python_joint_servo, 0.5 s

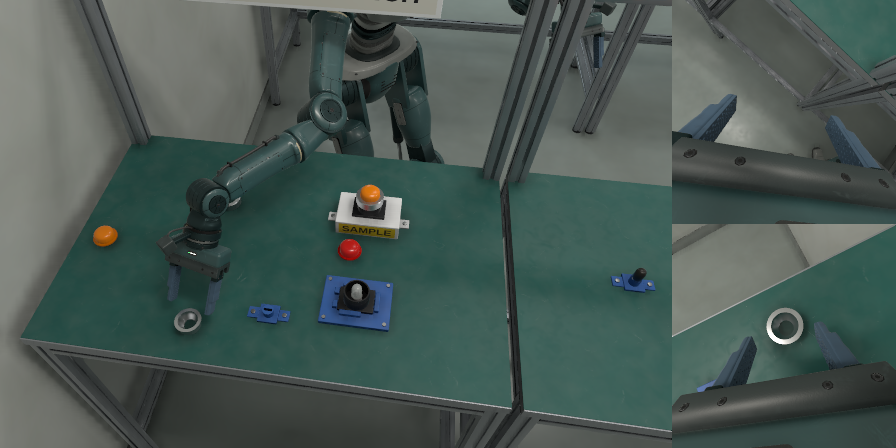R joints 54 35 85 54 -36 -59 153, 338 -829 56, 26 -52 -81, -89 -45 1, 72. L joints 21 40 -12 128 -134 98 17, 449 237 149, 49 -18 -85, -35 -94 0, 110. Torso joints 443. Base. Camera 928 -959 943, -48 40 -78, 65 76 -1
right.servo_j([0.937, 0.606, 1.479, 0.934, -0.621, -1.037, 2.670])
right.gripper.move(0.072)
left.servo_j([0.367, 0.696, -0.216, 2.234, -2.335, 1.715, 0.298])
left.gripper.move(0.110)
torso.move(0.443)
base.move(0.000, 0.000, 0.000)

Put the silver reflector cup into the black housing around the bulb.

right.servo_j([0.903, 0.709, 1.494, 0.679, -0.642, -0.900, 2.761])
